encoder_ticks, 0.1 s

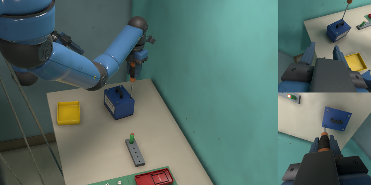R joints -43 40 65 0 -105 -169, 503 180 242, 0 0 -100, -54 84 0, 30. L joints 76 -12 113 58 -107 -95, 314 403 209, 74 -38 -56, -51 -86 -10, 55. Torso joints 808. Base. Camera 67 -898 1076, 31 71 -63, 94 -34 9
1558,2505,2785,2046,856,120,30,2911,1912,3334,2704,834,972,55,808,0,0,2048

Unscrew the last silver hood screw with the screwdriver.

1557,2508,2797,2046,842,262,0,2911,1912,3335,2705,834,972,55,808,0,0,2048
